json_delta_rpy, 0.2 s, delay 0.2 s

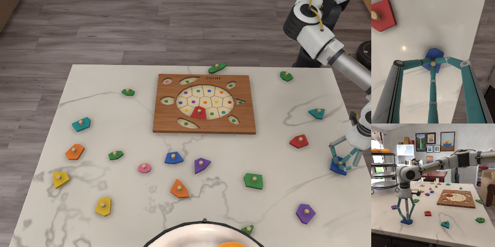R 605 -549 24, 0 0 -100, 87 49 0, 11, tips 0 -12 199, 11 6 199, -10 6 199. Base. Camera 801 -1308 1013, -51 31 -80, 52 85 0

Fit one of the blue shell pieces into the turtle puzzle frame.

{"arm": {"position": {"x": -17.9, "y": -6.1, "z": 25.5}, "rotation": {"roll": 0.3, "pitch": -0.2, "yaw": -5.1}, "grip": 0.15, "thumb": {"thumb_x": 0.0, "thumb_y": 1.1, "thumb_z": -0.9}, "index": {"index_x": -2.2, "index_y": -1.6, "index_z": -1.4}, "middle": {"middle_x": 2.7, "middle_y": -1.7, "middle_z": -1.4}}}
